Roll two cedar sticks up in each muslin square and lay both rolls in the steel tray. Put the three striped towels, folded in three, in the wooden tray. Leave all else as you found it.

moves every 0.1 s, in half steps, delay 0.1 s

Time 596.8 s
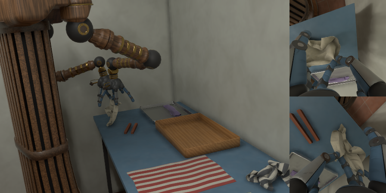C515 R436641751498600508475492597000t500496679i615500677m500514677r379500676e503559664 L424641785520598506432510572000t500503678i616500677m500485678r384500677e308593769

R492478494 L499478494
L500492497
hold
hold
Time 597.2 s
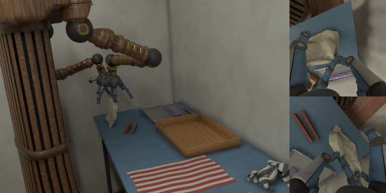C515 R435637750497600508473491596000t500496679i615500677m500514677r379500676e503558664 L424637785523597506434511574000t500503678i616500677m500485678r384500677e307592770

L500500497501500498500
R500498497
hold
R498494496 L498494496
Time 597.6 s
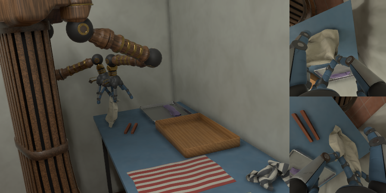C515 R435637750497600508473492596000t500496679i615500677m500514677r379500676e503558665 L424637785524597506434511575000t500503678i616500677m500485678r384500677e307592769

R492482494501496498500 L494482495501504498500
R486470492501494498500 L488470493504508495500
R482466491500494500500 L483464492505508494500e480492497
R480466489502494501500 L483464492505510494500e480492497
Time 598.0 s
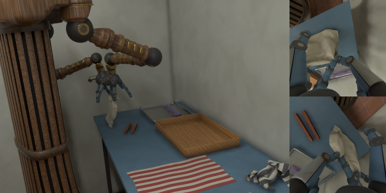C515 R433633749497600508470491595000t500496679i615500677m500514677r379500676e504556666 L422633785526596507437511577000t500503678i616500677m500485678r384500677e303591769

R482466491502492501500 L486466492504510495500
R483466492500492500500 L488466493504508495500
R485466490500494500500e503478512 L488466493503508493500
R486468492502494501500 L488470493502508494500
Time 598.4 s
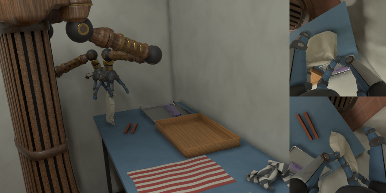C515 R428626748496600509465490593000t500496679i615500677m500514677r379500676e504552667 L420625784531595508443511582000t500503678i616500677m500485678r384500677e297588768

R489480494 L492482494
R497494495
hold
L500498497
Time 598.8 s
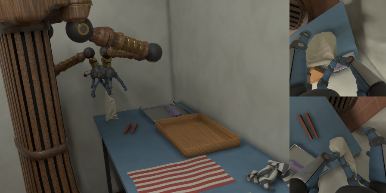C515 R427622747496599510463490592000t500496679i615500677m500514677r379500676e505551668 L418622783533594508446512583000t500503678i616500677m500485678r384500677e296587769

hold
hold
hold
hold
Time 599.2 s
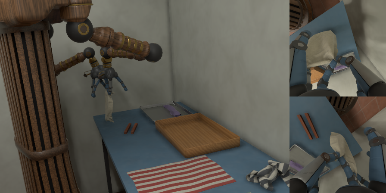C515 R427622747496599509463490592000t500496679i615500677m500514677r379500676e505551668 L418622783533594508446512583000t500503678i616500677m500485678r384500677e296587768

hold
hold
hold
hold
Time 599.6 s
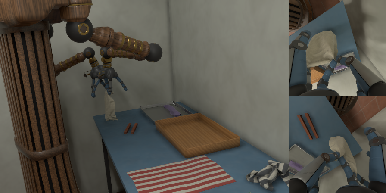C515 R427622747496599509463490592000t500496679i615500677m500514677r379500676e505551668 L418622783533594508446512583000t500503678i616500677m500485678r384500677e296587769

hold
hold
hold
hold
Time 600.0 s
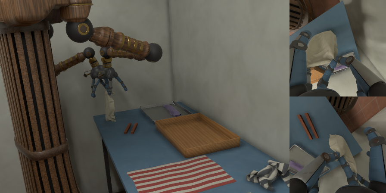C515 R427622747496599509463490592000t500496679i615500677m500514677r379500676e505551668 L418622783533594508446512583000t500503678i616500677m500485678r384500677e296587768

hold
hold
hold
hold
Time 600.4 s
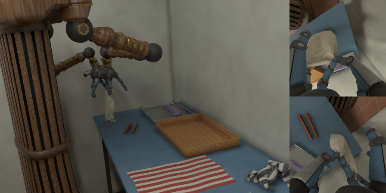C515 R427622747496599509463490592000t500496679i615500677m500514677r379500676e505551668 L418622783533594508446512583000t500503678i616500677m500485678r384500677e296587768

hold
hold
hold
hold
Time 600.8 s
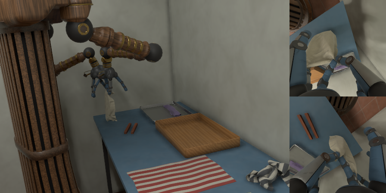C515 R427622747496599509463490592000t500496679i615500677m500514677r379500676e505551668 L418622783533594508446512583000t500503678i616500677m500485678r384500677e296587768

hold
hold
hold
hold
